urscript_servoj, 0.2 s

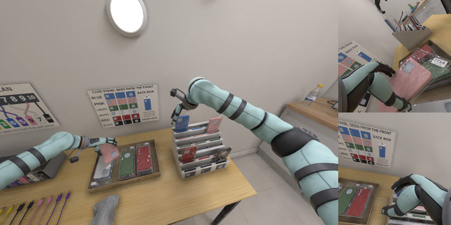R joints 80 32 -51 87 98 -95 108, 523 37 347, -26 46 -85, 96 1 -28, 47, tips 12 10 105, 20 69 106, 6 69 106. L joints 15 74 -23 91 123 -49 -40, 466 393 150, 16 -13 -98, -69 70 -21, 76, tips 12 4 104, 18 -84 105, 3 -85 105. Torso joints 327. Base. Head 6 32. Camera 109 12 675, 82 9 -57, 11 -99 0
servoj([1.4047, 0.5593, -0.8871, 1.5239, 1.7131, -1.6591, 1.8793]) # right
rq_move(107) # right
set_thumb([0.012, 0.010, 0.105]) # right
set_index([0.020, 0.069, 0.106]) # right
set_middle([0.006, 0.069, 0.106]) # right
servoj([0.2678, 1.2849, -0.3952, 1.5940, 2.1505, -0.8594, -0.6960]) # left
rq_move(15) # left
set_thumb([0.012, 0.004, 0.104]) # left
set_index([0.018, -0.084, 0.105]) # left
set_middle([0.003, -0.085, 0.105]) # left
set_torso([0.327])
set_base([0.000, 0.000, 0.0000])
set_head([0.1061, 0.5575])

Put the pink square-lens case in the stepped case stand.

servoj([1.4168, 0.5094, -0.8771, 1.4343, 1.7409, -1.6261, 1.9480]) # right
servoj([0.2523, 1.3414, -0.4194, 1.7049, 2.0046, -0.6358, -0.5112]) # left
rq_move(61) # left
set_thumb([0.012, -0.009, 0.105]) # left
set_index([0.017, -0.075, 0.106]) # left
set_middle([0.003, -0.082, 0.105]) # left
set_base([0.000, 0.000, -0.0001])
set_head([0.1060, 0.5594])
